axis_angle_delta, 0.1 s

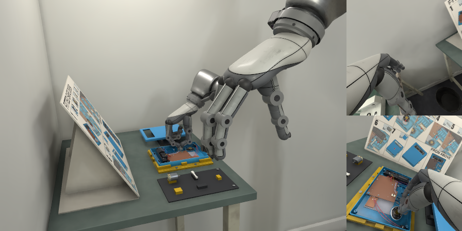R 554 -469 26, 4 18 -98, 97 -24 0, 0, tips 19 44 123, 19 59 124, 7 47 80, -11 43 71. L 673 48 252, 0 0 -100, -100 0 0, 104, tips 9 10 133, 25 -112 135, 6 -113 135, -11 -113 131. Base. Camera 924 383 410, -36 -89 -29, -92 39 -4

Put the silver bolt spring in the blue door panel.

right position: 0.0 0.1 -0.4; thumb: 0.1 0.2 0.0; index: 0.0 -0.2 0.0; middle: 0.0 0.0 -0.1; ring: 0.0 0.0 0.0
left position: 0.0 0.0 0.0
base: 0.0 0.0 0.0
